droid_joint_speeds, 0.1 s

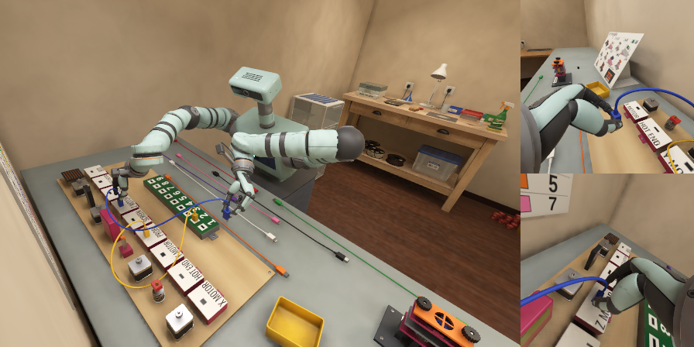R joints 132 18 -116 39 -122 117 -83, 727 -83 76, 31 0 -95, 0 -100 0, 14, tips 13 20 104, 13 59 105, 5 36 61. L joints 148 75 -112 125 -155 124 -46, 579 267 155, 71 0 -71, 0 -100 0, 5, tips 17 -25 105, 16 -48 105, 6 -38 53. Torso joints 85. Base. Camera 911 609 565, -68 -53 -51, -66 74 12

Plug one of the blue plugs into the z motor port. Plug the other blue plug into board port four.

[0.00, 0.00, 0.00, 0.00, 0.00, 0.00, 0.00, 0.78, 0.000, 0.000, 0.000, 0.000, 0.000, 0.000, 0.000, 0.000, 0.000, 0.00, 0.00, 0.00, 0.00, 0.00, 0.00, 0.00, 1.00, 0.000, 0.000, 0.000, 0.000, 0.000, 0.000, 0.000, 0.000, 0.000, 0.000, 0.000, 0.000, 0.00]
